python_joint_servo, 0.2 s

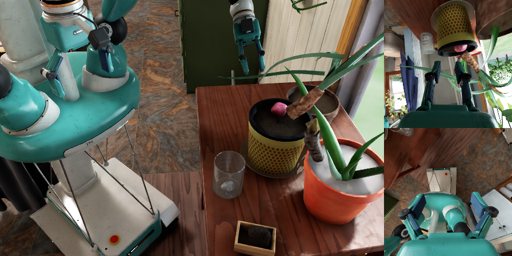R joints -28 14 87 -18 88 30, 417 -117 374, 0 0 -100, 0 -100 0, 96. L joints 33 14 109 54 43 52, 520 342 233, 63 -49 -61, 71 69 17, 33. Torso joints 499. Camera 910 -362 711, -50 55 -67, 75 66 -2
right.servo_j([-0.492, 0.253, 1.525, -0.306, 1.536, 0.529])
right.gripper.move(0.096)
left.servo_j([0.581, 0.250, 1.900, 0.938, 0.757, 0.913])
left.gripper.move(0.033)
torso.move(0.499)

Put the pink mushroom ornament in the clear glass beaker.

right.servo_j([-0.492, 0.253, 1.525, -0.306, 1.537, 0.529])
left.servo_j([0.602, 0.351, 1.859, 1.139, 0.746, 0.822])
